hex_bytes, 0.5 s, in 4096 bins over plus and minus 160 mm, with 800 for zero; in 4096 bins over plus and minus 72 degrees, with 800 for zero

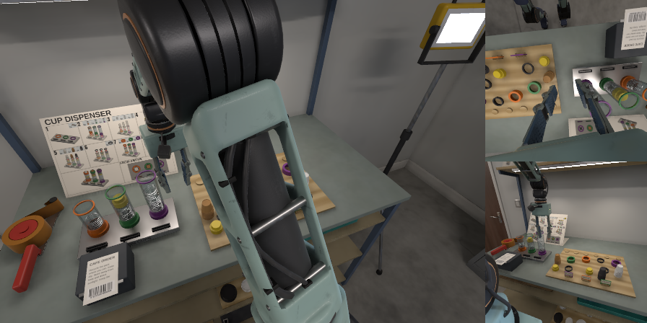R -186 473 467, 0 100 0, -86 0 -51, 46. Base. Camera 691, 0 65 76, 100 0 0

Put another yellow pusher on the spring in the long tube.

9F22D89ED800800800A9F800800800
